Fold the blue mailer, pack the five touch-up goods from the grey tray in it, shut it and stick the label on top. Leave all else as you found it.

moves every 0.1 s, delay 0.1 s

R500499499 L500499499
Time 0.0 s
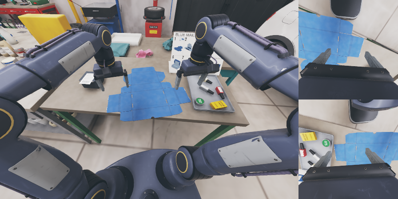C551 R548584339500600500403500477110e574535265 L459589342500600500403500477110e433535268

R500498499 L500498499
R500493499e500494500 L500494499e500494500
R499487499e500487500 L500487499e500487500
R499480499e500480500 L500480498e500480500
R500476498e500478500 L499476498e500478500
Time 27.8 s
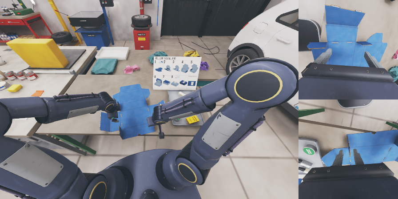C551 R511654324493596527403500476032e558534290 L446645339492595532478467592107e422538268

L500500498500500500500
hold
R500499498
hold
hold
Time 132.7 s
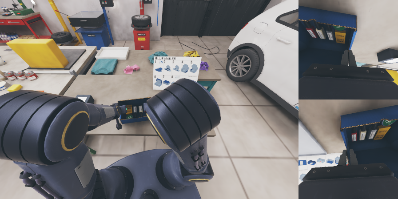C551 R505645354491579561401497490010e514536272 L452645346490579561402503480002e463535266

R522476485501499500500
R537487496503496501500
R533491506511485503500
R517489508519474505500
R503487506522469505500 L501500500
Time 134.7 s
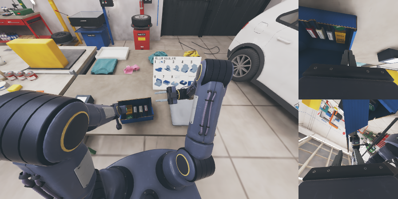C551 R511619352401500485511562423036e556552321 L452645346491579561402503481002e463535266

hold
R495500499
R483500499
R474500499
R475499498
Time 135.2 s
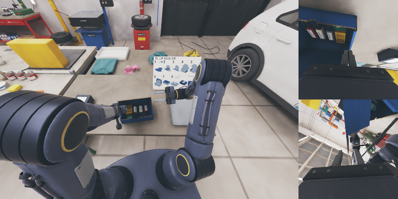C551 R506619352401500485512562423036e555552321 L452645346491579561402503481002e463535266

R483499497500500500464
R492499497
hold
hold
hold
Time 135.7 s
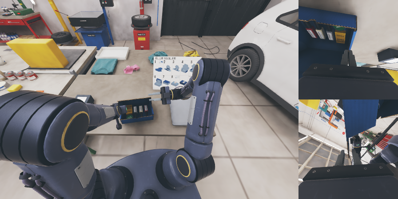C551 R501619351401500485512562423015e553552321 L452645346491579561402503481002e463535266

hold
hold
hold
L500500499500500500514
L500500499500500500508
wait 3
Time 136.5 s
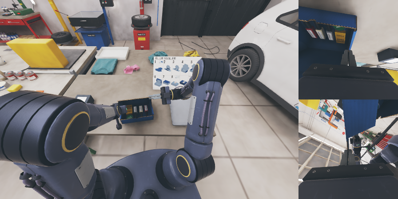C551 R501619351401500485512562423002e553552321 L452645346490579561402503481006e463535266

R499499499
L500494496
L502482488
L494474481
L473480481
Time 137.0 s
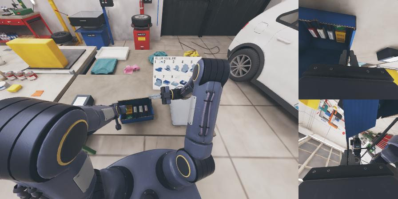C551 R501619351401500485512563423002e553552320 L452641343491579561402503481010e465534261

R500501497503501500500 L458488489497500500490
R500504495510500501500 L464487502490500499500
R500507492520500503500 L481481510483501498500
R501511490529500504500 L490477513479501498500
R502514490536500505500 L493480513479501498500
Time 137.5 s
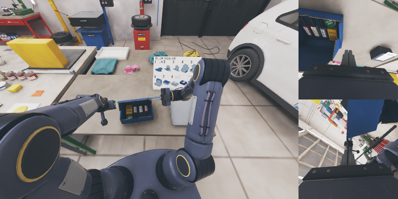C551 R501621349401500485509576436002e553552321 L438633343493588547402502482000e458532255

R501517490542500506500e502509509 L501485514479501497500
R501519491545501506500e501510510 L513492513481502497500
R501520493547501506500 L526500512484502498500
R501521495548500507500 L534506510487501498500
R500521497548500507500 L537509509489501498500e523518527
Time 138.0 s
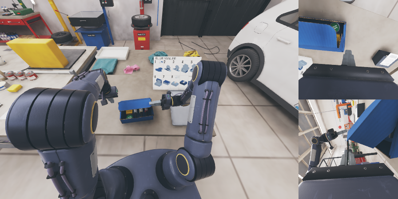C551 R501629345401500485501600496002e555556325 L442628349497598518401500483000e466537270

R500521499547500507500 L536510509490501499500e522519525
R500520501546500506500 L535512508491501499500e519518522
R499520501545500506500 L534514507493500499500
R499522501546500506500 L535517505496500499500
R500522499541500506500e503520513 L533519503
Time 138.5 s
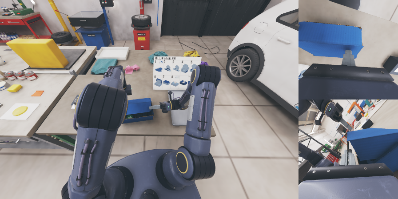C551 R501640345401500485489571570002e558565331 L461634354499600501401499485000e476546282

R500521497532500504500 L532521502
R500519495522500503500 L527520501
R500516495516500502500 L516518497
R500513496512500501500 L504513494
R500511496508500501500 L500510493
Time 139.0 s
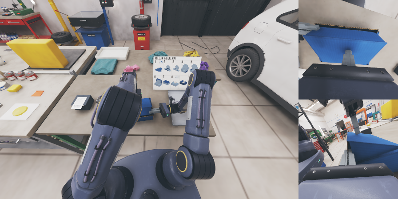C551 R501650344401500485485528595002e559574337 L475644355499600500401499485000e483552285

R500508497505500500514 L500506495
R499503498502500500511 L499503496
hold
hold
R500500499 L500500499
